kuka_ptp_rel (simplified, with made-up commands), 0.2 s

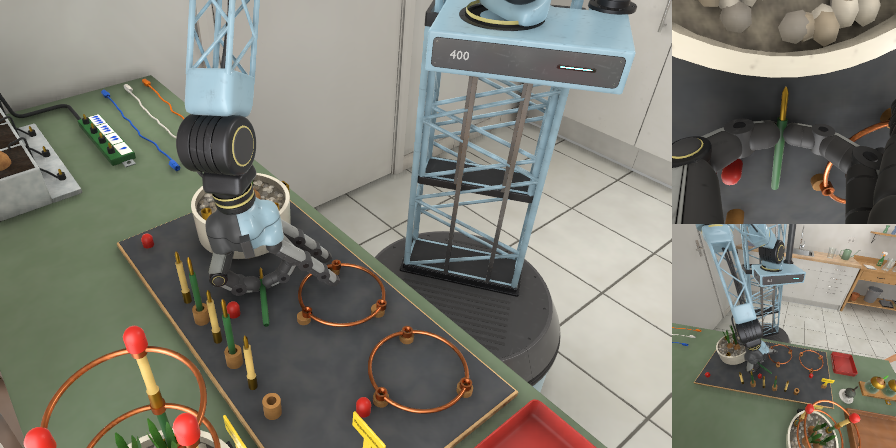R joints 51 57 29 104 -35 36 -123, 607 -282 17, -6 13 -99, -52 84 14, 2, tips 0 -16 157, 30 112 168, 0 10 160, -30 112 167. Torso joints 562. Camera 1207 55 684, -74 -26 -62, -32 95 -1

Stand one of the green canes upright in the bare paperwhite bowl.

PTP_REL {A1 0.19, A2 -0.43, A3 0.28, A4 0.13, A5 0.19, A6 0.33, A7 -0.11}
GRIP(0.0)
SET_index({index_x 0.0, index_y -2.4, index_z 1.6})
SET_ring({ring_x 0.0, ring_y -2.5, ring_z 1.7})
